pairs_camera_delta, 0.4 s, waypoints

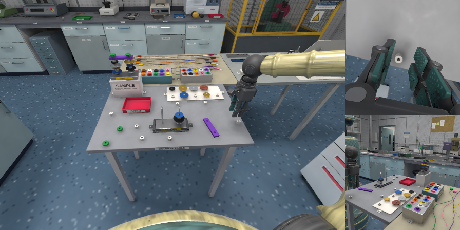R 313 -21 763, -1 73 69, -4 -69 73, 35. Camera 595, 0 -73 -68

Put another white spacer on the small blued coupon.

position x=+19 y=+23 z=+23 rotation rx=+0.1 ry=+0.5 rz=-0.5
